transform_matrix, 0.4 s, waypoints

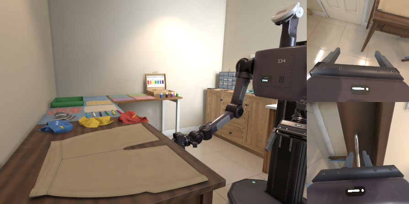R 691 -186 43, 99 -1 -13, 13 0 99, 28. L 460 285 178, 69 12 -71, 17 -98 0, 110. Base. Camera 1086 609 451, -38 -91 -17, -92 38 0
right matrix: 0.006 0.128 0.992 0.691 1.000 0.002 -0.006 -0.186 -0.003 0.992 -0.128 0.043; gripper: 0.028
left matrix: 0.702 0.175 0.690 0.460 0.127 -0.985 0.120 0.285 0.701 0.004 -0.713 0.178; gripper: 0.110
base: 0.000 0.000 0.000

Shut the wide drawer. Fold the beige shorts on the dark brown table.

right matrix: -0.004 0.137 0.990 0.688 1.000 0.003 0.004 -0.187 -0.003 0.991 -0.137 0.043; gripper: 0.042
left matrix: 0.702 0.174 0.690 0.460 0.127 -0.985 0.120 0.285 0.701 0.004 -0.713 0.178
